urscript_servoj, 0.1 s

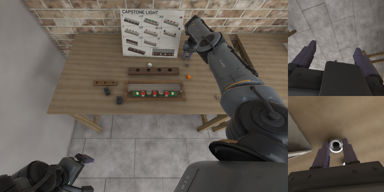R joints 72 58 -123 16 -58 39 -49, 374 -795 867, 2 -5 -100, -92 -40 1, 33. L joints 140 21 -132 134 -45 21 -155, 340 121 1077, 0 0 -100, 20 -98 0, 94. Torso joints 455. Base. Head -52 63. Camera 199 -49 1568, 28 -36 -89, -79 -62 0
servoj([1.2479, 1.0146, -2.1432, 0.2825, -1.0064, 0.6873, -0.8599]) # right
rq_move(166) # right
servoj([2.4499, 0.3687, -2.3049, 2.3423, -0.7827, 0.3711, -2.7004]) # left
rq_move(0) # left
set_torso([0.455])
set_base([0.000, 0.000, 0.0000])
set_head([-0.9058, 1.1000])

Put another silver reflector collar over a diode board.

servoj([1.3502, 1.1078, -1.9647, 0.3976, -1.1661, 0.4613, -0.9927]) # right
rq_move(253) # right
servoj([2.4498, 0.3686, -2.3041, 2.3437, -0.7824, 0.3709, -2.6988]) # left
set_head([-0.9037, 1.1001])
